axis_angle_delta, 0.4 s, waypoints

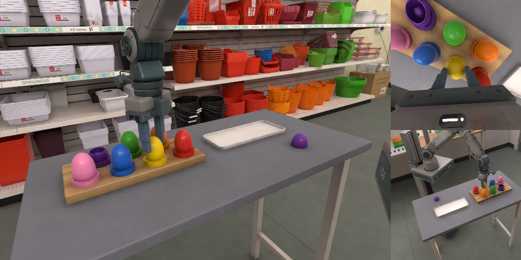R 633 9 73, 1 0 -100, 0 -100 0, 43. Base. Camera 292 424 304, 44 -82 -36, -89 -46 -4

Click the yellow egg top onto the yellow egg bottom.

position: -0.1 0.0 1.0; rotation: -0.27 0.96 0.12 0.5; gripper: 3.3
base: 0.0 0.0 0.0
